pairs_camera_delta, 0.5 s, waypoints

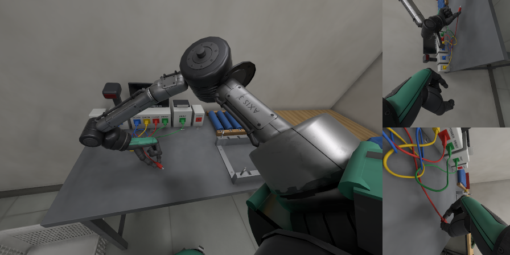R -132 132 479, 40 87 29, 57 -49 66, 0, tips 14 37 124, 16 58 125, 7 45 63, -10 42 57, -22 41 51. L -484 94 268, -57 29 77, -63 44 -64, 19, tips 15 -23 124, 15 -71 126, 6 -44 74, -10 -40 66, -21 -39 59. Base. Head -36 31. Camera 1262, 10 -77 -63

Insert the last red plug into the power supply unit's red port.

R: position x=+51 y=-28 z=+21 rotation rx=+3.5 ry=-23.4 rz=-18.2 grip=+1 thumb thumb_x=+2 thumb_y=+19 thumb_z=-7 index index_x=+4 index_y=-19 index_z=-8 middle middle_x=+0 middle_y=+0 middle_z=+0 ring ring_x=+0 ring_y=+1 ring_z=-1 little little_x=+0 little_y=+0 little_z=+0 | L: position x=+0 y=+0 z=+0 grip=-1 thumb thumb_x=+0 thumb_y=+0 thumb_z=+0 index index_x=+0 index_y=+0 index_z=+0 middle middle_x=+0 middle_y=+0 middle_z=+0 ring ring_x=+0 ring_y=+0 ring_z=+0 little little_x=+0 little_y=+0 little_z=+0 | base forward=+0 left=+0 turn_left=+0.0
